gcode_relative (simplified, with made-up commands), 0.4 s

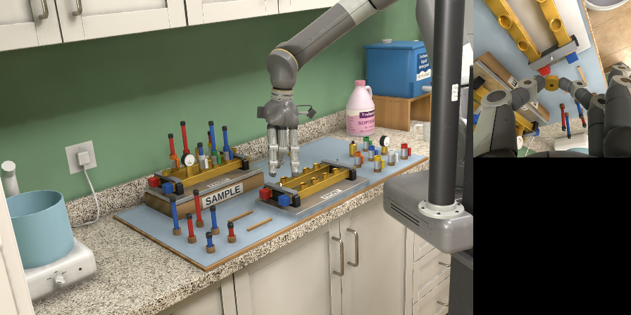R 404 356 1040, 3 14 -99, -99 13 -1, 19, tips 0 -23 174, 30 101 174, 0 20 176, -30 94 176. Camera -887 789 1502, 92 -23 -31, -27 -96 -9

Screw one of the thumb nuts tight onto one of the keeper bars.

G91 G1 X0.4 Y-9.2 Z-38.2 A-0.1 B0.1 C2.1 S4.7
